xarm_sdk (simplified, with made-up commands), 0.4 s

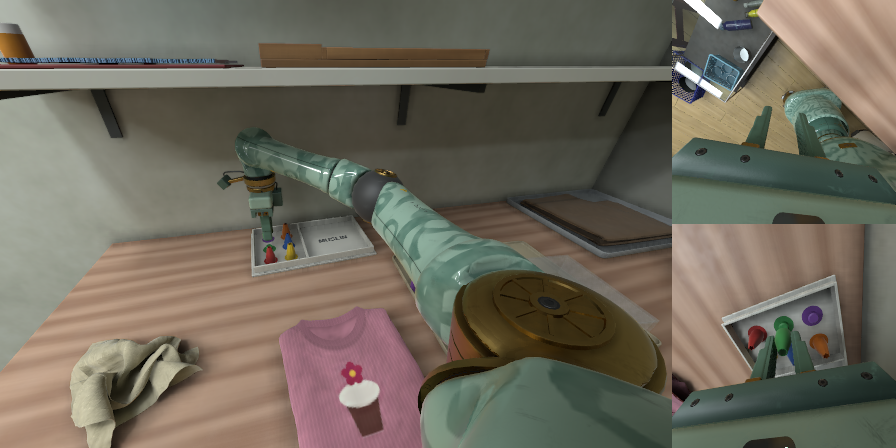R 610 -480 60, -1 1 -100, 63 -78 -1, 21. L 402 199 134, 0 0 -100, -34 -94 0, 34. Base. Head -60 31. Camera 181 -78 425, 43 -74 -52, -87 -50 0
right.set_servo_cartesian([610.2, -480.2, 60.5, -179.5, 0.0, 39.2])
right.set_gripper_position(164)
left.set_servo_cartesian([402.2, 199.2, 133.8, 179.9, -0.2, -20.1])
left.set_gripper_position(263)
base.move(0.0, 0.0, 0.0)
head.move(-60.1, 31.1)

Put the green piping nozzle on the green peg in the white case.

right.set_servo_cartesian([610.2, -480.8, 29.4, -179.7, -0.1, 39.2])
right.set_gripper_position(99)
left.set_servo_cartesian([402.1, 199.2, 133.9, 179.9, -0.2, -20.1])
